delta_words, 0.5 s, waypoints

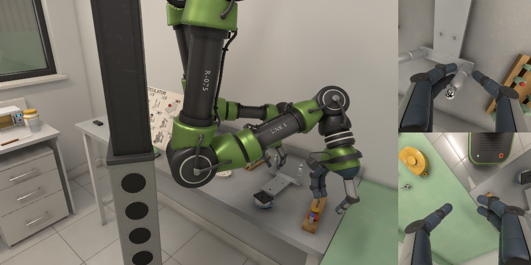R 325 417 519, 0 100 0, -32 0 95, 45, tips 0 -31 145, 12 30 147, -12 30 147. L 327 590 971, 21 97 -15, -78 26 58, 27, tips 0 23 145, 12 -22 146, -12 -22 147. Base. Camera 639, 0 41 91, 100 0 0

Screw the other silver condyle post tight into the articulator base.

R right 0 tipaway 0 close 1t500500500i500500500m500500500 L up 1 near 4 ccw 70i500500500m500500500
